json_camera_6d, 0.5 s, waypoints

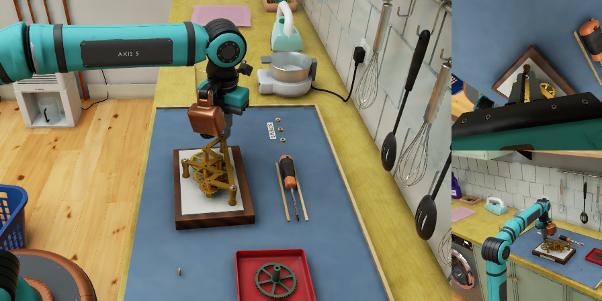R -6 -45 1033, 0 80 61, 90 26 -34, 10. Camera 694, 1 -80 -61
{"arm": {"position": [-0.006, -0.045, 1.033], "rotation": [0.431, -0.546, 0.719, 0.902, 0.264, -0.341], "gripper": 0.010}}

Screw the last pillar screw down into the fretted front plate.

{"arm": {"position": [-0.007, -0.045, 1.033], "rotation": [0.891, -0.270, 0.366, 0.455, 0.543, -0.706], "gripper": 0.019}}
